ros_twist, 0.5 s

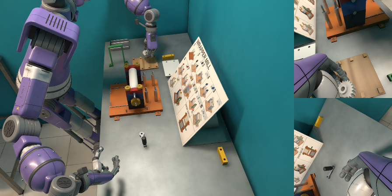R 216 -485 132, 17 97 -16, 63 -23 -74, 50, tips 15 14 124, 23 80 125, 7 80 125, -10 40 66. L 416 232 56, -28 33 -90, -19 90 39, 29, tips 15 -24 124, 27 -68 125, 5 -68 125, -10 -43 56. Base. Camera 368 -956 878, 1 70 -71, 99 -9 -7

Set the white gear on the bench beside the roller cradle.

right_twist: {linear: {x: 0.000, y: 0.000, z: 0.000}, angular: {x: 0.00, y: 0.00, z: 0.00}}
right_gripper: {position: 0.050}
right_thumb: {thumb_x: 0.000, thumb_y: 0.000, thumb_z: 0.000}
right_index: {index_x: 0.000, index_y: 0.000, index_z: 0.000}
right_middle: {middle_x: 0.000, middle_y: 0.000, middle_z: 0.000}
right_ring: {ring_x: 0.000, ring_y: 0.000, ring_z: 0.000}
left_twist: {linear: {x: -0.128, y: -0.091, z: -0.001}, angular: {x: -0.32, y: 0.08, z: -1.09}}
left_gripper: {position: 0.014}
left_thumb: {thumb_x: 0.000, thumb_y: 0.000, thumb_z: 0.000}
left_index: {index_x: 0.000, index_y: 0.003, index_z: -0.002}
left_middle: {middle_x: 0.000, middle_y: 0.000, middle_z: 0.000}
left_ring: {ring_x: 0.000, ring_y: 0.000, ring_z: 0.000}
cmd_vel: {linear: {x: 0.000, y: 0.000}, angular: {z: 0.000}}
